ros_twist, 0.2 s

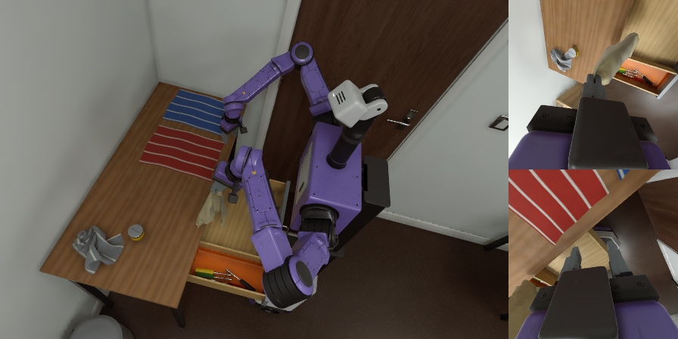R 458 -254 282, 0 0 -100, -50 -87 0, 51. L 415 155 500, 43 0 -91, -91 1 -43, 2. Base. Camera 302 655 1365, 0 -58 -82, -97 -20 14

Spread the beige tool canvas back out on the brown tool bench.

right_twist: {linear: {x: 0.004, y: 0.024, z: 0.005}, angular: {x: 0.01, y: -0.08, z: 0.06}}
right_gripper: {position: 0.051}
left_twist: {linear: {x: 0.006, y: -0.003, z: 0.011}, angular: {x: -0.03, y: -0.03, z: 0.04}}
left_gripper: {position: 0.003}
cmd_vel: {linear: {x: 0.000, y: 0.000}, angular: {z: 0.00}}
